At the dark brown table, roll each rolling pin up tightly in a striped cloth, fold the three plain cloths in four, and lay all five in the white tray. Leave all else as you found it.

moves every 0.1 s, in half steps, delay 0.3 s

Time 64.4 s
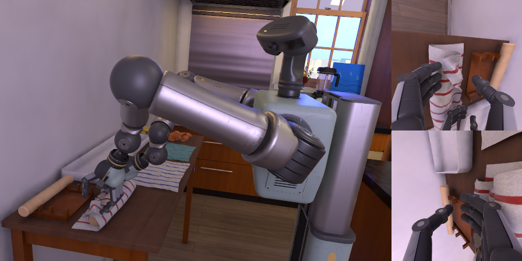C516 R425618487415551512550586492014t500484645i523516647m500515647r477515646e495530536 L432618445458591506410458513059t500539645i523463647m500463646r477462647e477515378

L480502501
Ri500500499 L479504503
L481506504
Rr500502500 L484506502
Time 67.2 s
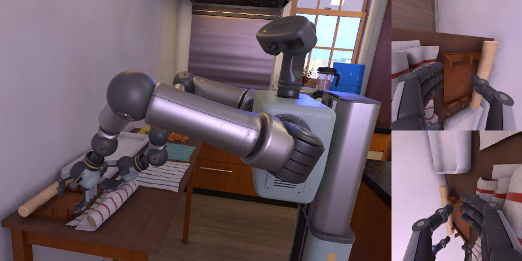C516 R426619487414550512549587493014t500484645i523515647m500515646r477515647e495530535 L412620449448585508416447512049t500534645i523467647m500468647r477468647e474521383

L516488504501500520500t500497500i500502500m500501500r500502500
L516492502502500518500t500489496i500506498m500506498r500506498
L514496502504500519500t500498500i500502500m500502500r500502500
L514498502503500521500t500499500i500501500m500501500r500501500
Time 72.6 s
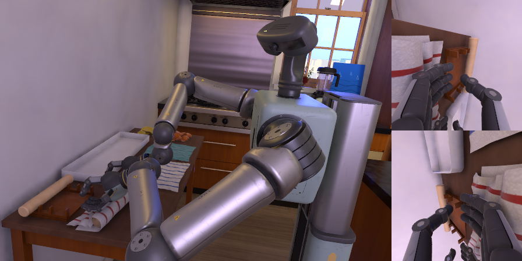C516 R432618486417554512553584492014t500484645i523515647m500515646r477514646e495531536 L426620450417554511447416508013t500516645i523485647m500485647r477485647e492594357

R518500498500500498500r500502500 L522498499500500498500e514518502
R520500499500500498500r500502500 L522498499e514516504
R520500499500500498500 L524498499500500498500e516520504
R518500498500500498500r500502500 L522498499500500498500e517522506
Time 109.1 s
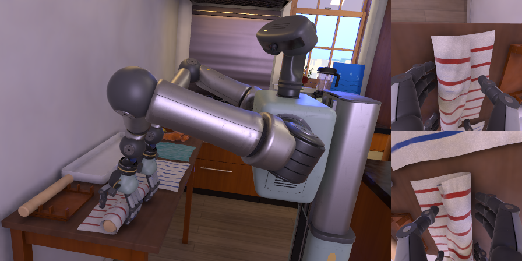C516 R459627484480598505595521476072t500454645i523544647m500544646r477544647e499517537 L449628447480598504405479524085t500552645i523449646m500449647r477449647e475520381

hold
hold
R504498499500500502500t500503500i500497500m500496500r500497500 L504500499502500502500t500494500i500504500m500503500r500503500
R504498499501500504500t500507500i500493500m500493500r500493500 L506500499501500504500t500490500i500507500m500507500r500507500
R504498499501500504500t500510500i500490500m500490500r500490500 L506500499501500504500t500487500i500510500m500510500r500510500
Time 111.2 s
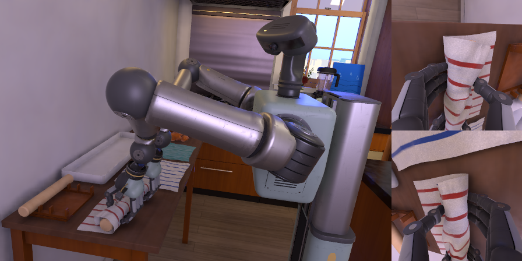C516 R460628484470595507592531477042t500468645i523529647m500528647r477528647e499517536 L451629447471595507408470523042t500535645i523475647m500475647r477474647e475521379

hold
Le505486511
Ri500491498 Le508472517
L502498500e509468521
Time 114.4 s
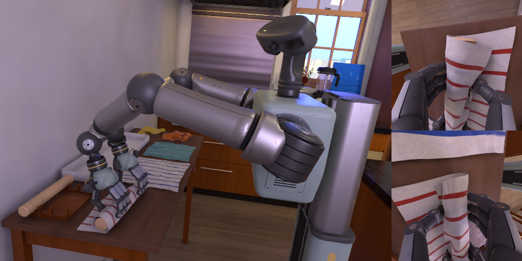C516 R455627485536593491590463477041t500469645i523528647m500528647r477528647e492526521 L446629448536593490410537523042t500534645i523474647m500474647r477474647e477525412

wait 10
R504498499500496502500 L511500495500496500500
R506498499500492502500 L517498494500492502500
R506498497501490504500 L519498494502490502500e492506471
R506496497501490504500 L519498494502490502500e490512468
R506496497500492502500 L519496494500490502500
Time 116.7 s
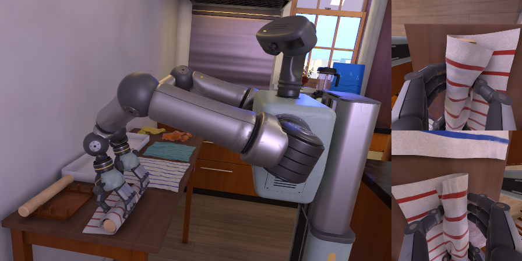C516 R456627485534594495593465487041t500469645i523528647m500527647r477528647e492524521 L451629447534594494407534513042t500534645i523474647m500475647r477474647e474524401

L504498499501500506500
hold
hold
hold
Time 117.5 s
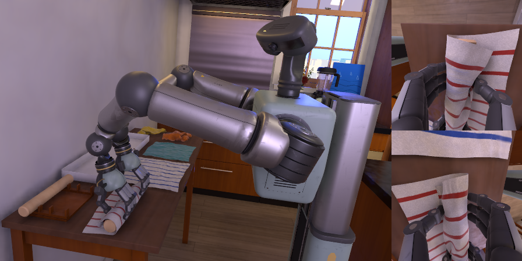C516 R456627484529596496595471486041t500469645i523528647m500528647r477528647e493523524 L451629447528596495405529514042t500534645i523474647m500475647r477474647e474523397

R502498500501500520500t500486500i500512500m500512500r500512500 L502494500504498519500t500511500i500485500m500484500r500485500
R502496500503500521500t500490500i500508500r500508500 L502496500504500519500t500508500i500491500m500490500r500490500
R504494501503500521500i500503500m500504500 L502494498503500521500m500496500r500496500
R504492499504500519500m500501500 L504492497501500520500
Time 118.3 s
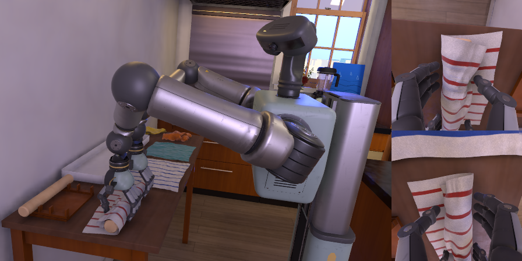C516 R456625484499600500599501486066t500458645i523541647m500541647r477541646e498518535 L451627447499600499401499514068t500543645i523459647m500458647r477458647e476517386

R504472501 L504472497501500510500
L502490498499500504500
R500500500500500500500
hold
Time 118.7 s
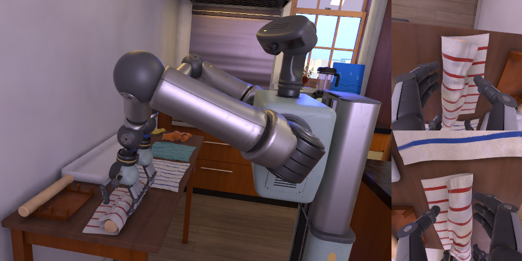C516 R456619485486599502598514486066t500457645i523541647m500541647r477541646e502512538 L451620446486599502402486514068t500543645i523459647m500458647r477458647e478512382

R504496501500500502500t500502500i500498500m500498500r500498500 L502496498t500498500i500502500m500502500r500502500
R508482501501500510500t500505500i500495500m500495500r500495500 L507482495501500508500t500494500i500505500m500505500r500505500
R510468501502500518500t500509500i500491500m500491500r500491500 L509468493504500519500t500491500i500509500m500508500r500508500
R512466502503500521500t500511500i500489500m500489500r500489500 L511466493503500523500t500489500i500511500m500511500r500511500
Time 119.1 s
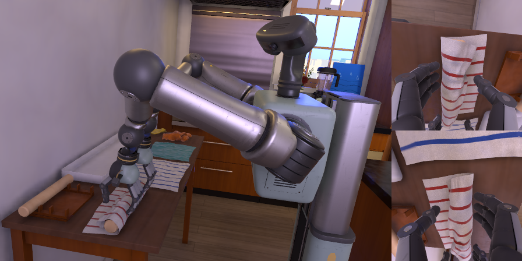C516 R456619485486599502598514486066t500458645i523541647m500541647r477541646e502512538 L451620446486599501402486514067t500543645i523459647m500458647r477458647e478512382

R510472501503500521500t500512500i500488500m500488500r500488500 L509472493503500523500t500488500i500512500m500512500r500512500
R508482501503500521500t500512500i500488500m500488500r500488500 L507482495503500521500t500488500i500512500m500512500r500512500
R506492501503500521500t500512500i500488500m500488500r500488500 L506492497503500521500t500488500i500512500m500512500r500512500e506490503
R506498499503500523500t500512500i500489500m500488500r500488500 L506498497503500521500t500488500i500512500m500512500r500512500e505490509
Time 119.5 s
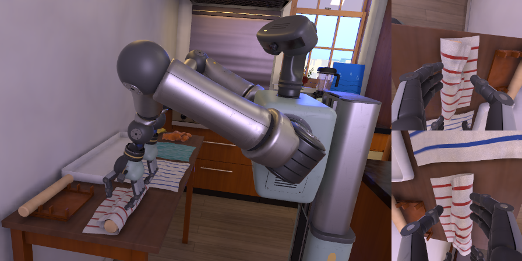C516 R457612485472596504595529486045t500467645i523530647m500530647r477530647e506508541 L452614445471596504405471513047t500533645i523469647m500468647r477469647e480507379

R508498499503500523500t500503499i500498499m500498499r500499499 L506500497503500521500t500499500i500501500m500501500r500502500
R508500499503500521500t500507498i500496499m500496499r500497499 L508498497503500523500t500494499i500504499m500504499r500504499
R508502501503500521500t500502500i500497500m500498500r500498500 L508500497503500523500t500498500i500503500m500503500r500503500
R506502501505500523500t500501500i500501500m500501500r500501500 L506502497503500523500t500495500m500505500r500505500
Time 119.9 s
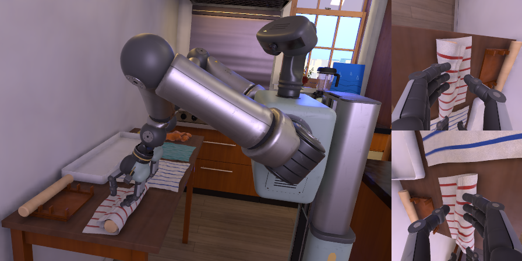C516 R458611486456590506589544487021t500479645i523518647m500518647r477518647e506506541 L453613444457590506411456512023t500521645i523482647m500480647r477481647e482505380

R506502501505500523500t500504499i500498500m500498500r500498500e488498470 L504504497503500521500t500499500i500501500m500501500r500501500
R506504499503500521500t500500501i500499500m500499500r500499500 L506504497503500521500t500494499i500503499m500503499r500503499
R506504501503500521500t500500501i500500501m500500501r500501500 L506504497501500522500t500499500i500501500m500502500r500501500
R506506501503500523500t500504499i500498500m500498500r500498500 L506506499501500522500t500499500i500501500m500501500r500501500
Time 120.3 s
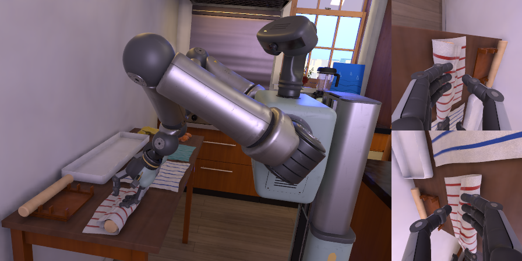C516 R459612486442581508580558489019t500481644i523517646m500518646r477518646e504506536 L453613444442581508419442511018t500519645i523484647m500483647r477484647e481505385

R506508501503500521500t500501500i500499500m500499500r500500501 L506508501504500519500t500495498i500504499m500503499r500504499
R504504499502500512500t500502499r500500501 L504504501502500512500t500500501i500501500m500501500r500501500
Rt500505498i500497499m500497499r500498499 Li500499500r500499500
R502498500t500499501i500499500m500499500r500499500 Lt500502501
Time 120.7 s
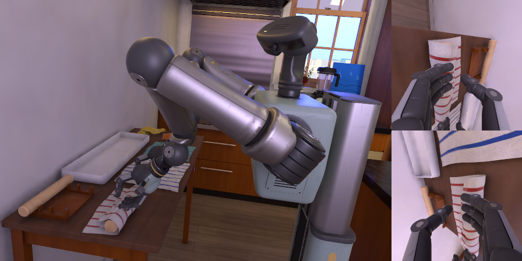C516 R459613486430571510570570490015t500484644i523516647m500516647r477517646e500508528 L454614443430571510430430510014t500516644i523486646m500485646r477485646e480507395

Rt500503499i500498499m500498499r500497499 Lm500499500r500499500
Rt500507498i500496499m500496499r500495499
Rt500499501i500501500m500501500r500499500 L502500498
R501500496 L503502496
R502504488t500495502 L501504490
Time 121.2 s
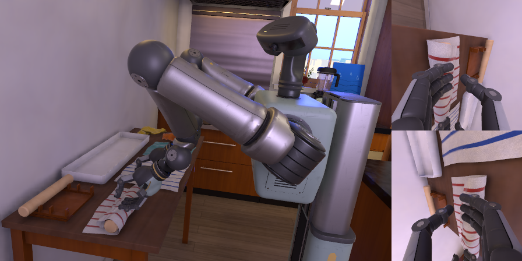C516 R459613486429570510569572490011t500485644i523514646m500514646r477515646e500508526 L454615443429569510431428510013t500517645i523485646m500485646r477485646e480507397

R502508486i500501501m500501501 L500506486
R500508486 L500508486
R501508490 L501510490
R503510494 L503512496
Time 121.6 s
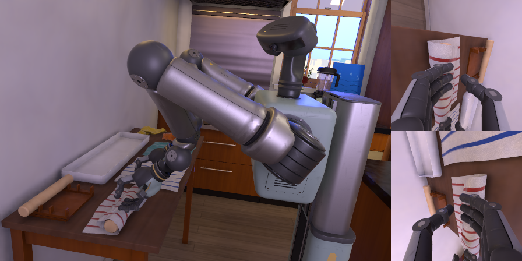C516 R459614484429570510569572490013t500485645i523515646m500515646r477514646e499509524 L454615442429570510431428510014t500517645i523485646m500485646r477485646e480508396

R502512498 L502512498
R502512500 L502512500e497506508
R502510500 L502508500e497506506
Le498506500
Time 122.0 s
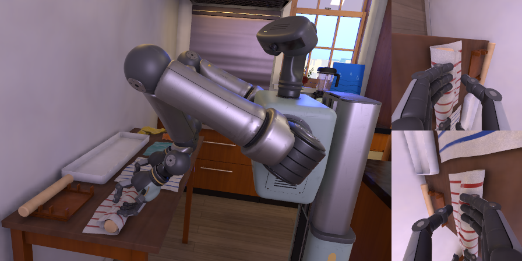C516 R459616483429570510569572490014t500484645i523515647m500515647r477514646e497511522 L453618440429570510431428510014t500517645i523485646m500485646r477485646e479510395

R502500498 L504500499
hold
hold
hold
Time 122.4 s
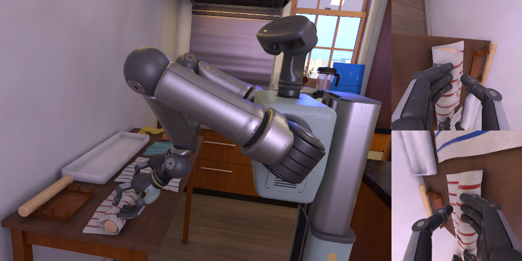C516 R459618483429570510569572490014t500484645i523515647m500515647r477514646e496512522 L453620440429569510431428510014t500517645i523485646m500485646r477485646e479511396

R494496501500500502500 L494496501500500502500
R486494502501500504500 L486496502501500504500
R484496502501500504500 L483496504
R486496502501500504500 L484496502501500504500
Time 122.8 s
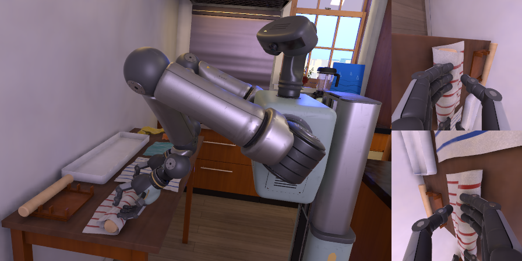C516 R458618483429569510569572490014t500484645i523515647m500515647r477514646e496512522 L453620440428569510432428510014t500517645i523485646m500485646r477485646e479511396

R485496504499500504500e501500504 L484496502
R483498504499500504500 L486496502499500504500
R484498502501500504500 L486496502499500504500
R486498502501500504500 L485498504501500504500
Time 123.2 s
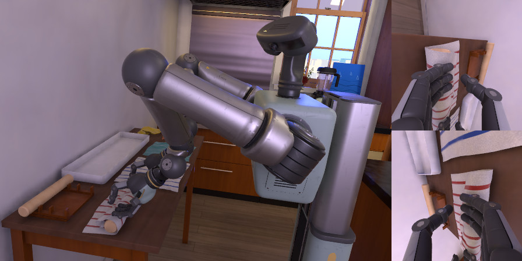C516 R454618483427567510566574491014t500484645i523515647m500515647r477514646e497512522 L449619441427567511433426509014t500517645i523485646m500485646r477485646e478512394

R486498502499500504500 L484498502501500504500
R484500502499500504500 L484498502499500504500e494516487
R484500502501500504500r500501501e497514510 L484498502501500504500e490524483
R486500502501500504500e496520516 L484500502501500504500e490524481
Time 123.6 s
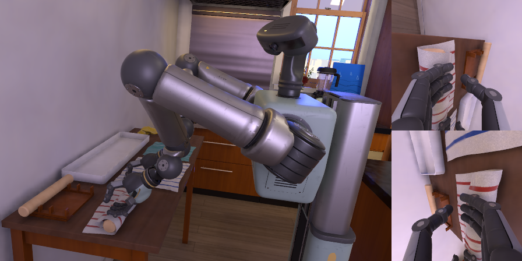C516 R450617484425565511564576491013t500484645i523515647m500515647r477514646e496513523 L445619441425565511436424509014t500517645i523485646m500485646r477485646e478512393

R484500500m500501500r500502501e497522520 L484500502501500504500e494518487
R484500502499500504500e497522520 L484500502501500504500m500500501e497514494
R486500502e498516512 L486500502501500504500i500499501r500499501e495514489
R486498502501500504500r500502500e499510508 L486498502499500504500e492520483
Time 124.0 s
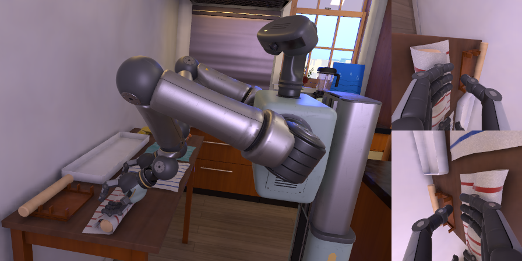C516 R446617485423563511562578491013t500484645i523514647m500514647r477514647e496516526 L441619442423563511438422509013t500517645i523486646m500485646r477486646e476516390

R484498502501500506500e499514510 L484498502499500504500e492522483
R484496502e498518516 L484498502501500504500e494520485
R486498502501500504500r500500499e499520520 L483498504501500504500e496514487
R486498502501498504500r500499500e500520518 L485496504501500504500e497510492
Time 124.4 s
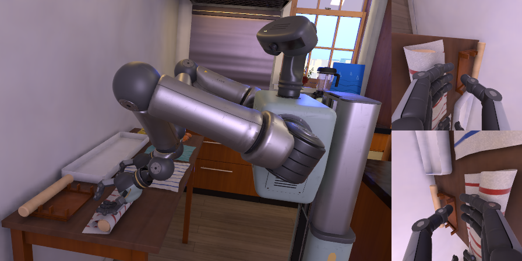C516 R442617485421560511560580491014t500484645i523514647m500515647r477516647e496519528 L437619442421561511440421509014t500517645i523485647m500485647r477485647e475519388

R486498502499500504500e500516514 L486498502501500504500e495514489
R484498502499500504500 L486498502501500506500e496516487
R484500500501500504500 L486500502e494524481
R486500502501500504500 L486500502499500504500e496520481
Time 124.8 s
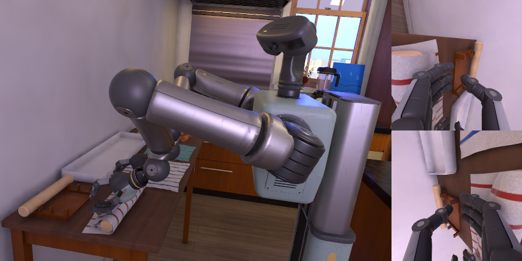C516 R438617486420558512558581492014t500484645i523514647m500515647r477515647e495523532 L432618443419558511442419508014t500517645i523485647m500485647r477485647e474522385

L492498501e497512490
R500498500 L500498500e499506496
Le500500498
hold
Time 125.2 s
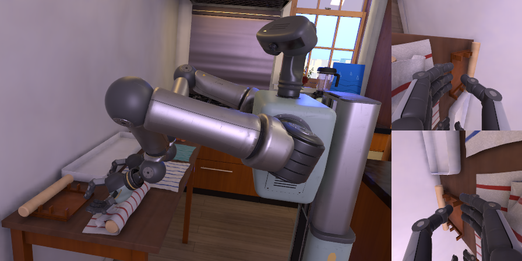C516 R435617486418556512556583492014t500484645i523514647m500515647r477515647e495523532 L429619444418556511444417508014t500517645i523485647m500485647r477485647e473526383

hold
hold
hold
R502498498 L504498501
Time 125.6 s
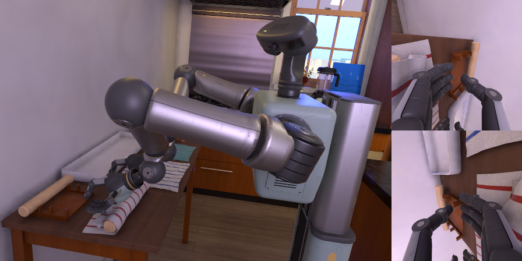C516 R435617486418556512556583492014t500484645i523514647m500515647r477515647e495523532 L429619444418556511445417508014t500517645i523485647m500485647r477485647e473526383

hold
hold
hold
hold
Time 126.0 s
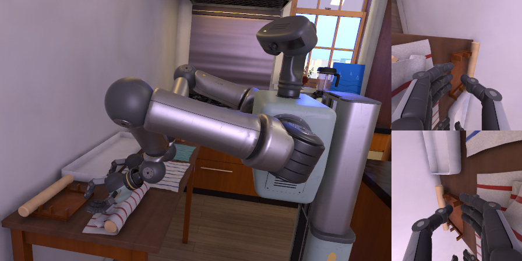C516 R435617486418556512556583492014t500484645i523514647m500515647r477515647e495523532 L429619444418556511445417508014t500517645i523485647m500485647r477485647e473526383

hold
R508486499 L508486499500500498500
R516474498499500496500 L514474498501500496500
R523478497499500494500 L521478497501500496500
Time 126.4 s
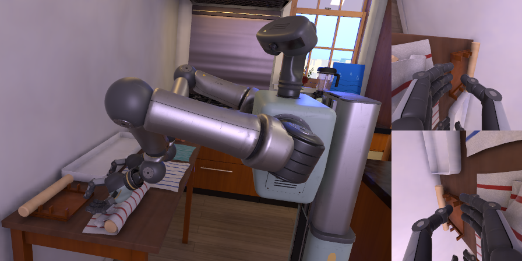C516 R435617486418556512556583492014t500484645i523514647m500515647r477515647e495523532 L429619444418556511445417508014t500517645i523485647m500485647r477485647e473526383

R525490495499500494500 L527490498499500494500
R529498496499500494500 L531500496499500494500
R533498496499500494500 L533500498499500494500
R537498495499500494500 L539498497499500492500
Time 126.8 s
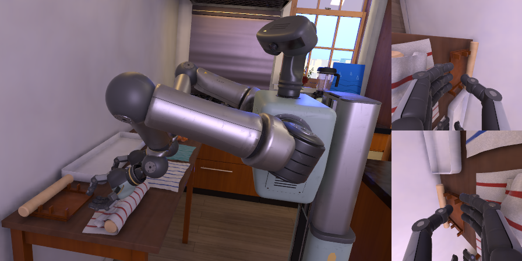C516 R439614485420559511559581492014t500484645i523514647m500515647r477515647e497520533 L433615443420559511441419508014t500517645i523485647m500485647r477485647e474523381

R541496493499502492500 L541496495499500492500e503488506
R543498494499502492500 L541498493499500492500e508474519
R541498493499500492500 L541498493499500492500e511468526
R537498495499500494500e502486488 L539498497499500494500e509472523
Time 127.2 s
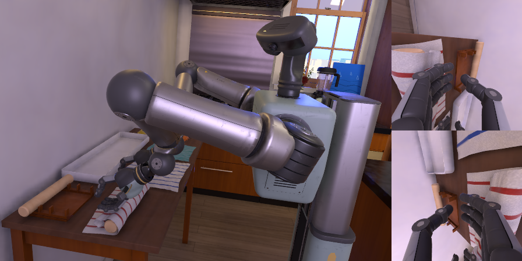C516 R446614485424564511563577491014t500484645i523514647m500515647r477515647e497519532 L441615442424564511437423509014t500517645i523485647m500485647r477485647e475521383

R537498495501500494500e503476476 L537500497497500494500e508474527
R535504495501500494500e502474470 L535506495499500494500e510476530
R531512494499500494500e499488478 L531512494499500494500e507488523
R519522496e494510487 L519522496
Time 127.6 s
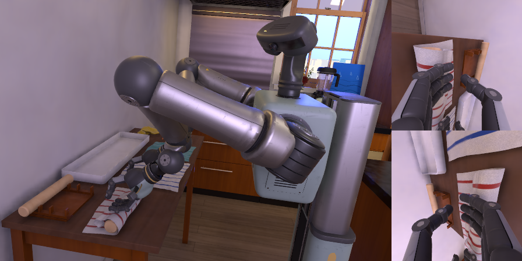C516 R455614483427568510567574490014t500484645i523514647m500515647r477515647e497515528 L449615441427568510433426510014t500517645i523485647m500485647r477485647e477514389

R506528499 L508528501
R500518500 L502520500
R502504500
R504502501 Lr500499500
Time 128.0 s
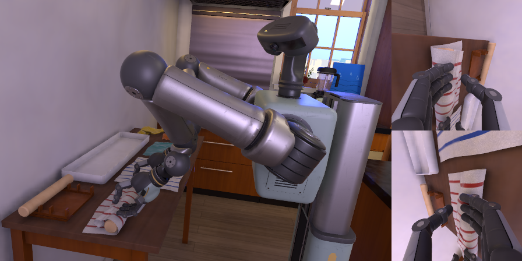C516 R459618482429570510569572490014t500484645i523514647m500515647r477515647e496515524 L453620440429570510431428510014t500517645i523485647m500485647r477485647e477514394

Ri500502500 L502500500i500498500m500498500
Rr500503501 Lr500498500
Ri500503501m500502501
Lm500498500
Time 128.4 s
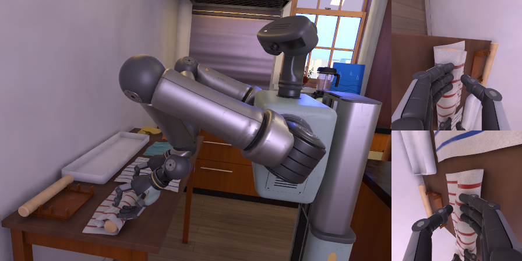C516 R459619482429570510569572490013t500484645i523513646m500514646r477513646e496516524 L453621440429569510431428510013t500517645i523486646m500486647r477486646e477515394

R502504500i500504501m500503501r500504501 L502502500m500497500
R498506502 L498504500i500498501r500498501
R492504503502500502500r500505501 L490500501502500502500
R485502504501500504500i500505502m500504502 L484500502501500504500i500497501m500497501r500497501
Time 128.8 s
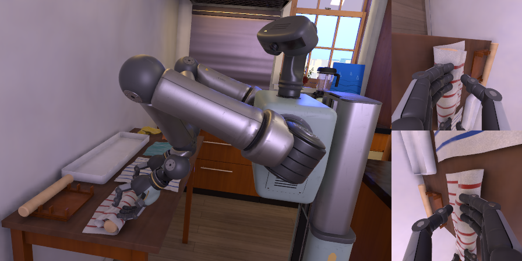C516 R459619482429569510569572490012t500484645i523513646m500513646r477513646e496516524 L453621440429569510431428510013t500517645i523486646m500486646r477486646e477515394

R481502504m500505502r500506502 L481500504r500497501
R481502504500500502500i500505502r500506502 L483500504499500504500i500496501m500498502r500496501
R483502504501500504500i500506502m500506502 L484500502m500497502
R484504502501500504500r500507502 L484500502501500504500i500496502r500496502
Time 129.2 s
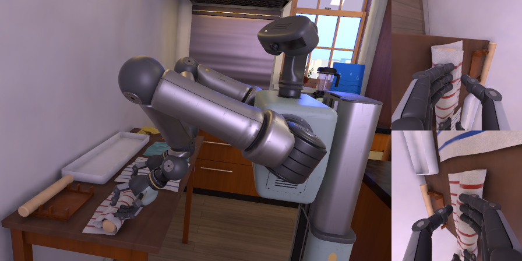C516 R456618483427568510567573490012t500484645i523513646m500513646r477513646e496516525 L450620441427568510433427509013t500517645i523487646m500486645r477486646e476516392

R484504502501500504500i500506502m500506502 L482502502501500504500i500496502m500496502r500495502
R483504504499500504500 L482504502499500504500i500496502
R483506504499500504500i500506502 L482504502499500504500i500495502
R484506502i500507502m500506501r500507502 L484504502499500504500
